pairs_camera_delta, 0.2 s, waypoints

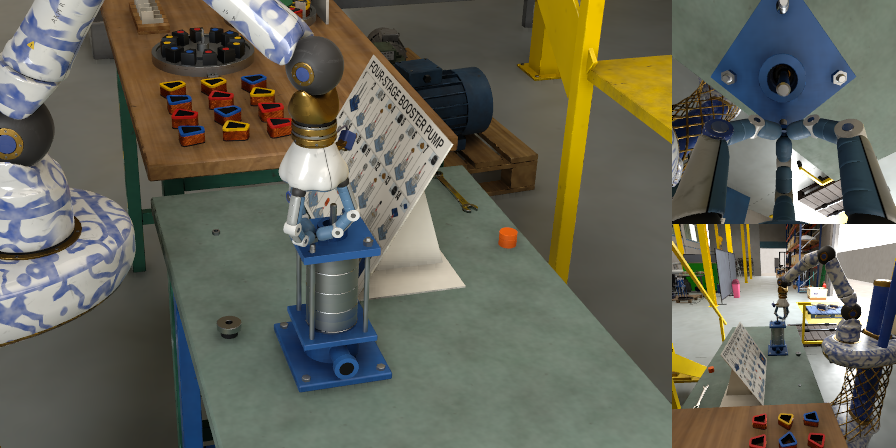R -31 21 1523, -2 88 47, 50 42 -76, 8, tips 0 -12 132, 10 6 132, -10 6 132. Base. Camera 958, 2 -88 -47

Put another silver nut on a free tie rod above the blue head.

position x=-2 y=+5 z=+3 rotation rx=+0.0 ry=-0.4 rz=-0.4 grip=-8 thumb thumb_x=+0 thumb_y=+3 thumb_z=-2 index index_x=-4 index_y=-2 index_z=-3 middle middle_x=+4 middle_y=-2 middle_z=-3 | base forward=+0 left=+0 turn_left=+0.0
